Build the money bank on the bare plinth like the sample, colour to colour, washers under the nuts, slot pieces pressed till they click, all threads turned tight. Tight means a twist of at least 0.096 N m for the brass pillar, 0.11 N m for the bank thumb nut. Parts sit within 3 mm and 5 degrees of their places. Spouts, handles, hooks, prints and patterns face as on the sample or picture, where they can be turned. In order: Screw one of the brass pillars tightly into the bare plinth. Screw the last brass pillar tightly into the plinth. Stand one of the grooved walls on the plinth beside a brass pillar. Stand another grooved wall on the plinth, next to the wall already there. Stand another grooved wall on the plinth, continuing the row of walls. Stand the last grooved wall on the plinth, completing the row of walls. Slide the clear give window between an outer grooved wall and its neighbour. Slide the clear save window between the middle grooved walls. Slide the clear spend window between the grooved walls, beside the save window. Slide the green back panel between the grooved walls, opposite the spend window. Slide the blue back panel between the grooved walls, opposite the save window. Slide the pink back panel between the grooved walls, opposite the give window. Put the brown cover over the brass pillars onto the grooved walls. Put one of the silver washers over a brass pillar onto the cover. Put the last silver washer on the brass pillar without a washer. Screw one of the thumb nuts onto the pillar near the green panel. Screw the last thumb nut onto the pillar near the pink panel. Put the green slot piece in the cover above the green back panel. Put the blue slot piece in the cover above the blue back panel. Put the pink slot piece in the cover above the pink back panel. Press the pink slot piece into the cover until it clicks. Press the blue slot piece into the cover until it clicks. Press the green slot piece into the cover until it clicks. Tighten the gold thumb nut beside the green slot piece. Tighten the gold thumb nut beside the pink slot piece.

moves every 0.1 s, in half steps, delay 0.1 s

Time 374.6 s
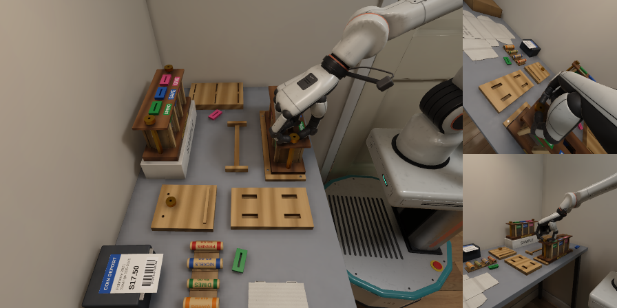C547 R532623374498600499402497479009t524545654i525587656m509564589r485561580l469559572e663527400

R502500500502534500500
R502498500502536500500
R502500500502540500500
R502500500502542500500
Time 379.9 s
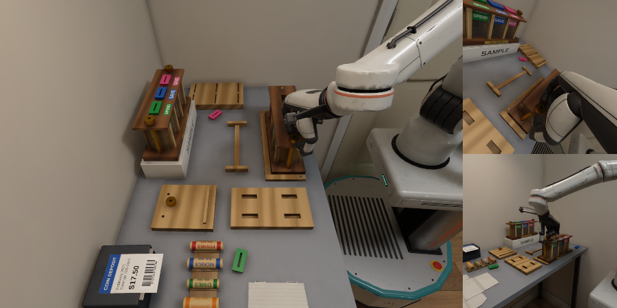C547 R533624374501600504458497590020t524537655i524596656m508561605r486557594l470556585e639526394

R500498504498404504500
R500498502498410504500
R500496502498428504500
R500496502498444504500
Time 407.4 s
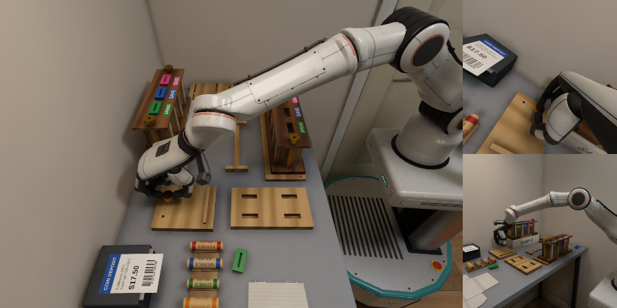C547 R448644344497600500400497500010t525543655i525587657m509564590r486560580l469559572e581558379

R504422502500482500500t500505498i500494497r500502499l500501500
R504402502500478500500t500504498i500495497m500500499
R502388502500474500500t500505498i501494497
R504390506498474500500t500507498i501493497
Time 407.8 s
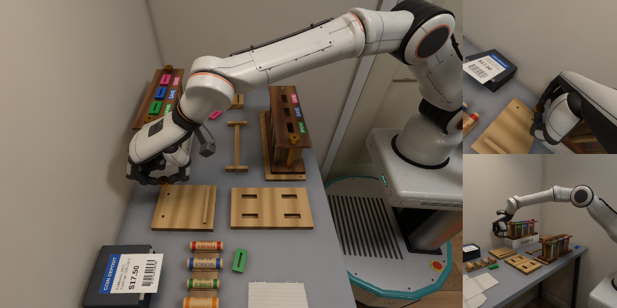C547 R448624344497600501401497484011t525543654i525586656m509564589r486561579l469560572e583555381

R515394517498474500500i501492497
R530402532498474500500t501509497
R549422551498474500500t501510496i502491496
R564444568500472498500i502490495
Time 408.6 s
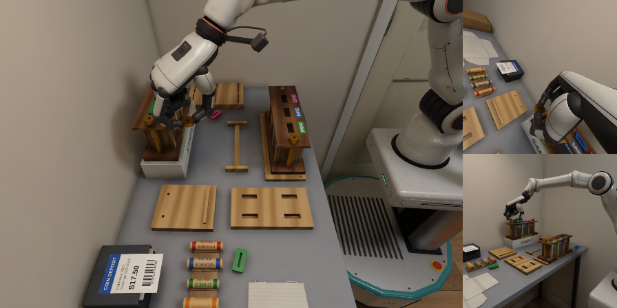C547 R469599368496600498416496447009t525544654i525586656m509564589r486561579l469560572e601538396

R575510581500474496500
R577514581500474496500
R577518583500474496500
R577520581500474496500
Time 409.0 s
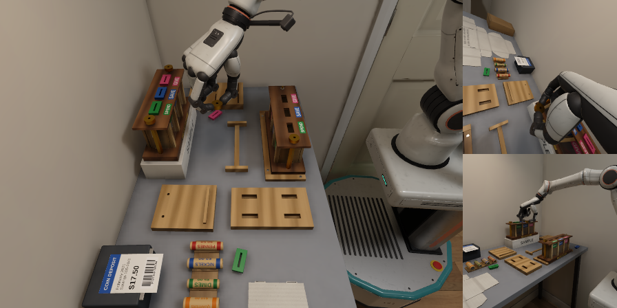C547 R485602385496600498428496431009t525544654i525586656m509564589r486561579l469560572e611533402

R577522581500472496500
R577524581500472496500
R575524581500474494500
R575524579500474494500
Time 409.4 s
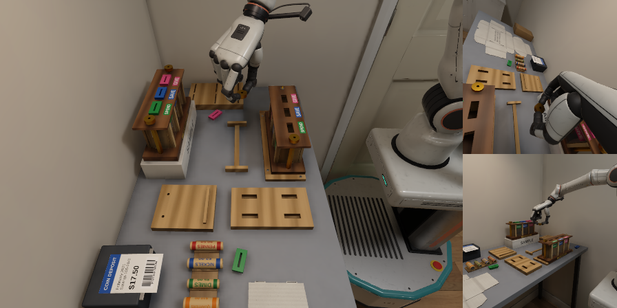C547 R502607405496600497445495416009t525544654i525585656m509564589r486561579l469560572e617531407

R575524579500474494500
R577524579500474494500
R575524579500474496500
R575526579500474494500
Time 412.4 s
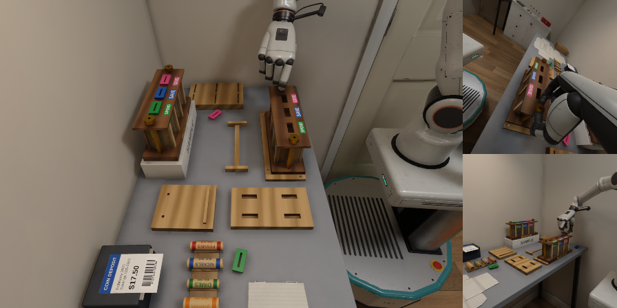C547 R532623437500600496479496402010t524543655i525586657m509564589r486561579l469560572e617533417

R502498500
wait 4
R502500500500512500500
R502500500500528500500
R502500502500548500500i501494497
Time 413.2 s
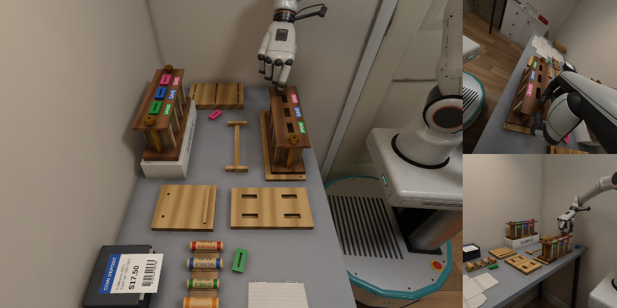C547 R532623437500600496465497406010t524543654i525586656m509564589r486561579l469560572e620532416

R502500502500564502500t501507498i501493497
R504498502502580502500t501508498i501492497
R506498502502590502500t501510497i502490496
R506498502502588502500t501511496
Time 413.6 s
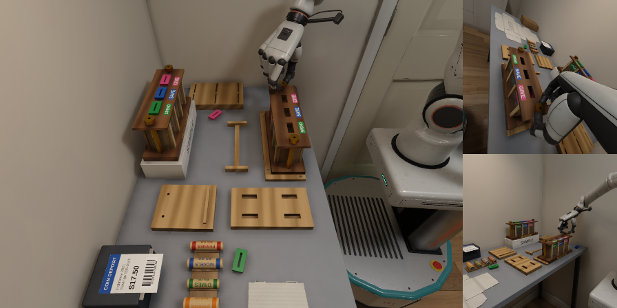C547 R532623437499600497423498437009t525544654i525585656m509564589r486561579l469560572e634527407

R504498502502578504500t501512496i502489495
R504500500502570504500
R504498500504558502500
R504498498504548502500
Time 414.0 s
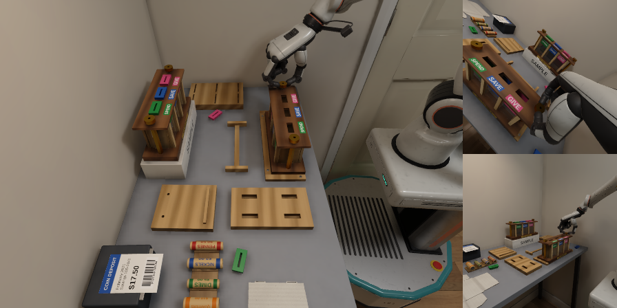C547 R532623438498600498401498489009t524544655i525586656m509564589r486561579l469560572e648526396

R504500500502544502500
R504500500502542500500
R502500500502540500500
R502500498502538500500
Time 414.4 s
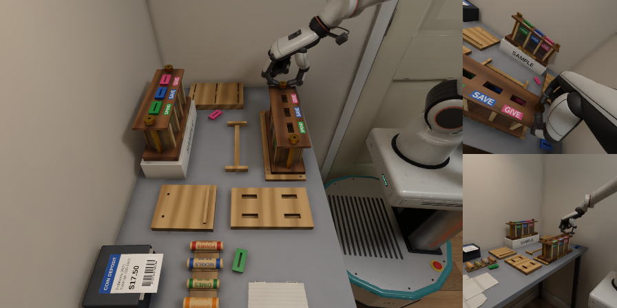C547 R533623438497600499402497521009t524544654i525586656m509564589r486561579l469560572e655527393

R504500498502536500500
R502500498502534500500
R502500498502534500500
R502500498502534500500
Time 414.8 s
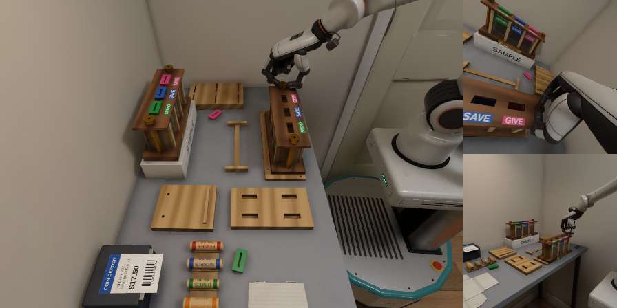C547 R533623438497600500410497543009t524544654i525586656m509564589r486561579l469560572e659527393

R502500498502536500500
R502500498500540498500
R502500498500542498500
R502500500502542498500
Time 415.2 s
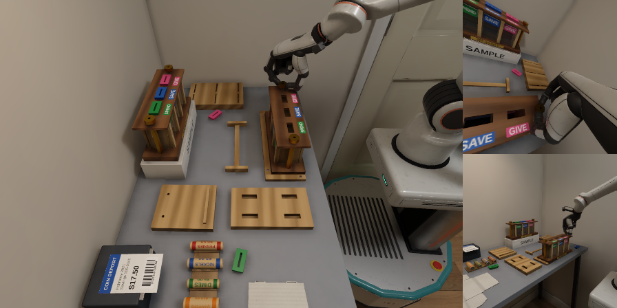C547 R533623438497600501426498567009t524544655i525586656m509564589r486561579l469560572e659527395

R502500498502546498500
R502500498502562498500
R502500498502580498500
R502500496500588498500
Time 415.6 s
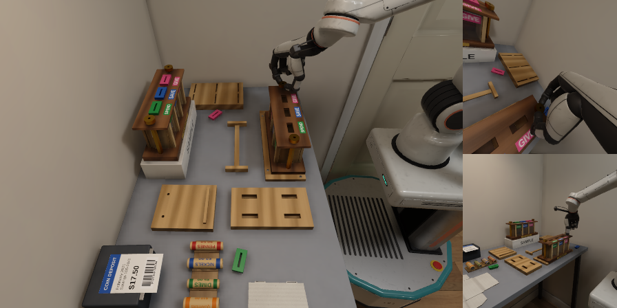C547 R534623438498600503465497593009t524544655i525586656m509564589r486561579l469560572e649526398

R502500496500592498500
R500500496500596498500
R500500496500600496500
R500500496498600496500
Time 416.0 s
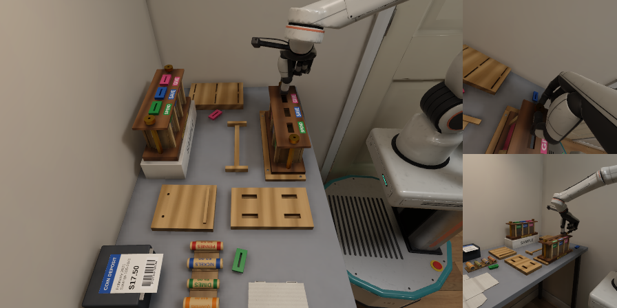C547 R534623437500600504536496593009t524544655i525586656m509564589r486561579l469560572e626528399

R500500498498600498500
R500500498498600498500
R498500498496600498500
R498500498496600498500
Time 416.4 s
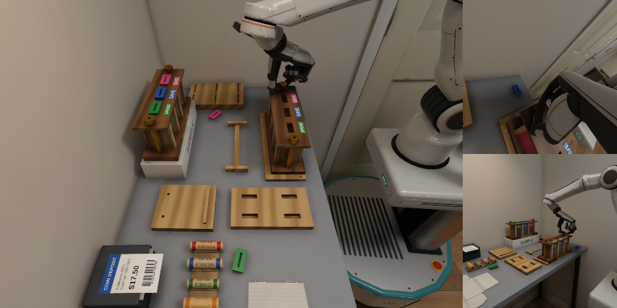C547 R534623436503600503591496542009t524544655i525586656m509564589r486561579l469560572e605536403

R498500498498600498500
R498500500498600500500
R498500500496600502500
R498500500496594502500
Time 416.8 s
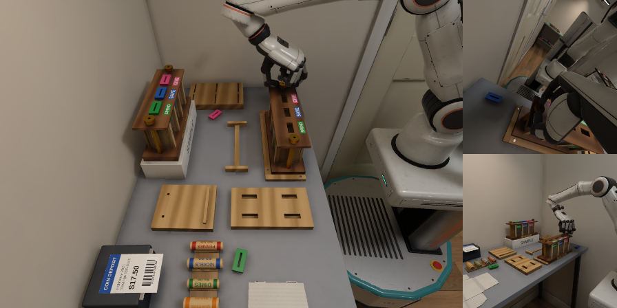C547 R533623436504600500591496459009t524544655i525586656m509564589r486561579l469560572e596543413

R498500502496586502500
R500498500496566502500
R500498500498544502500
R500500500498526502500
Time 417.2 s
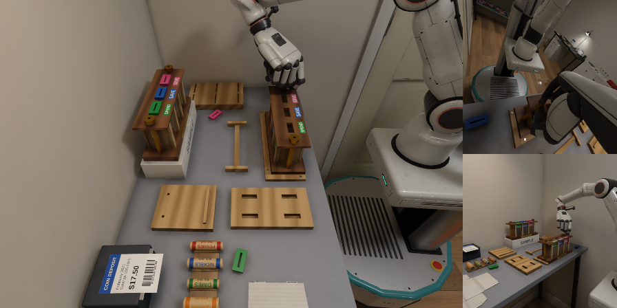C547 R533623436504600498567496426009t524544655i525586656m509564589r486561579l469560572e598543419

hold
Rt502509496i501491496
Rt502510496i502489496
R502498500t501507497i501493497
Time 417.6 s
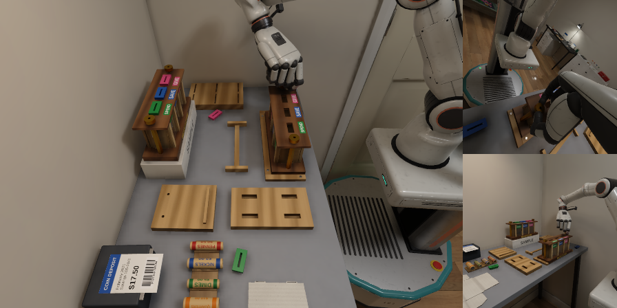C547 R532623436503600497563496423009t525544654i525586657m509564589r486561579l469560572e599542419

Rt501505498i501495498
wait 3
R502500500500502500500t500504499i500496499
Rt500501500i500499500
Rt500499500i500501500
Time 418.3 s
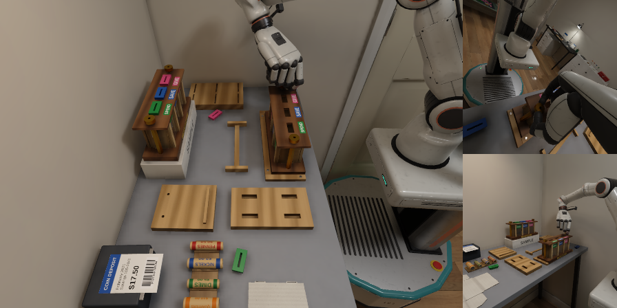C547 R532623436503600497563496422010t525544654i525586657m509564589r486561579l469560572e599542419

Rt500499500i500501500
Rt500498500i500502500
Rt500497500i500502500
R502498500500488500500t499494500i499508500m500499503r500499502l500499502
R504498498500470502500i499507499m500498509r500498506l501497504
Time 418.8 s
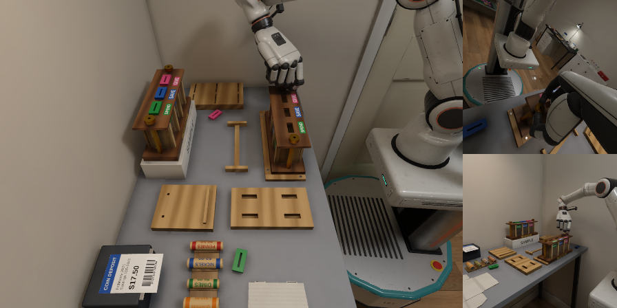C547 R533623436503600497566496425016t525539655i525591657m509564589r486561580l468559573e599543419

R504498498500452500500t499498500m500497511r500495507l501497508
R504498498502436500500m500499510r500498508l501499504
R504500498502420500500m500500507l500500502
R506498498502406498500m500501505r500501505l500500502
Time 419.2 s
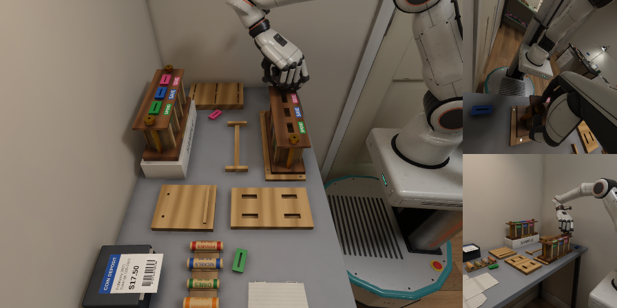C547 R533623436503600498596497471020t524537655i524596656m509561603r486558590l469557579e597543414

R504498498502402498500r500500503
R504498500502402498500r500500503l501500502
R504498500502402498500r500499502l501500502
R504496502502402498500l501500502
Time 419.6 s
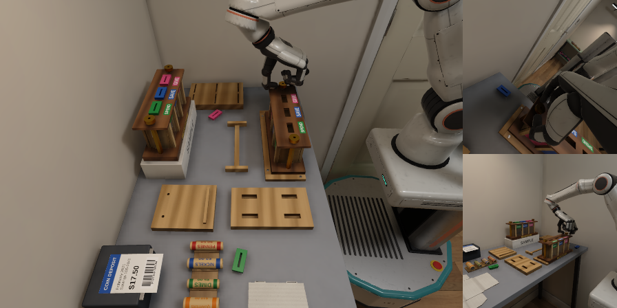C547 R534623436504600500593497536020t524537655i524596656m509562605r486557593l469557582e603537405

R504496502502402500500l500500502
R504496502502402500500l500499502
R502496502502402500500
R502498502502402502500
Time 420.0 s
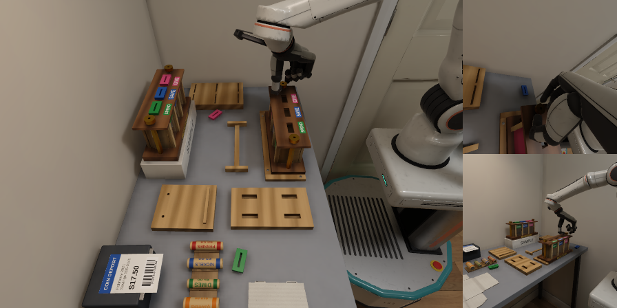C547 R534623437503600502543496590020t524537655i524596656m509562605r486557594l469556584e621529399

R504498502500402502500
R502496502500402502500
R502496502500404504500
R502498500500408504500
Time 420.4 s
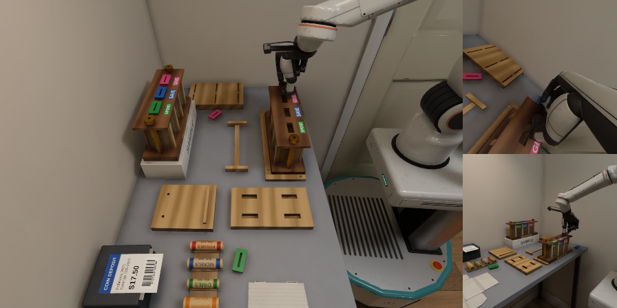C547 R534623438502600503470498595020t524537655i524596656m509562605r486557594l469555584e646526398

R500496500502424504500
R500496502500438504500
R500498502498448504500
R500498502500452504500
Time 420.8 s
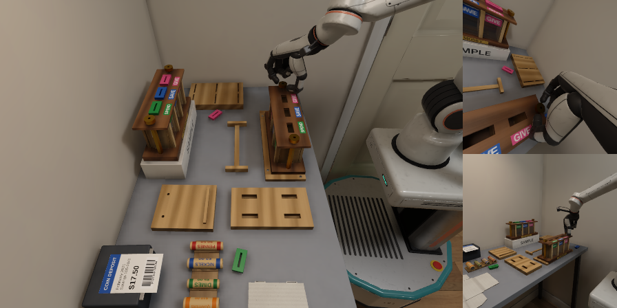C547 R533623438500600502425498566020t524537655i524596656m509562605r486557594l469555584e657527395

R500498500500458504500
R500498500500462502500
R500498502498466502500
R500498502498466502500
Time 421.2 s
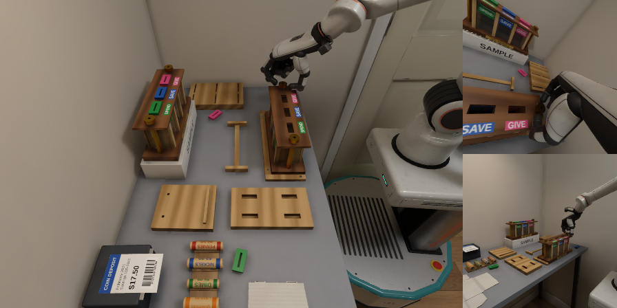C547 R533623438499600502410498544020t524537655i524596656m509562605r486557594l469555584e659527393

R500498502500466502500
R498498502500466502500
R498498502498464502500
R500498502498464502500
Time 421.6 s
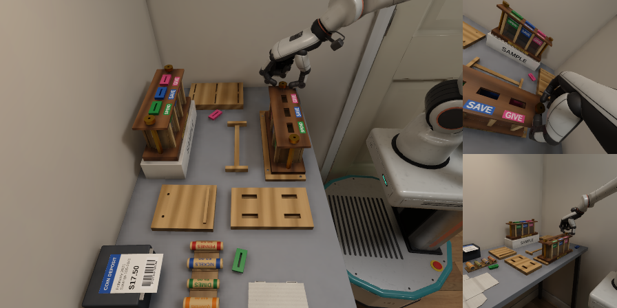C547 R533623438498600502401497515020t524537655i524596656m509562605r486557594l469555584e656527393

R500498500498464502500
R498498500498464500500
R498500500498460500500
R498500500498452500500
